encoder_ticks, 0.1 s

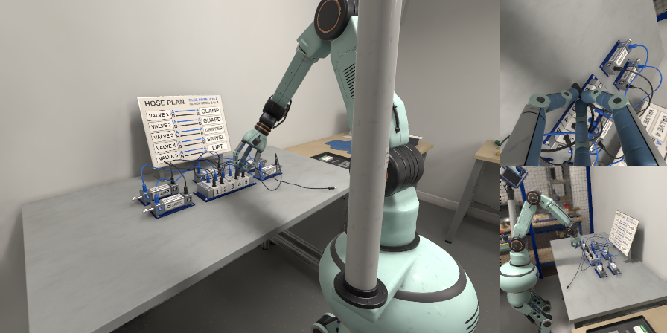R joints 10 16 118 52 45 -66, 445 60 997, 19 52 -83, 93 19 33, 5, tips 0 -17 146, 8 0 143, -6 -1 141. Torso joints 279. Base. Camera -211 589 1321, 70 -62 -36, -66 -75 3
2159,2226,3392,2640,2564,1297,5,0,-17,146,8,0,143,-6,-1,141,279,0,0,2048

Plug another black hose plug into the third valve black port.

2163,2232,3388,2689,2532,1158,7,0,-16,146,-7,-3,135,9,-3,131,279,0,0,2048
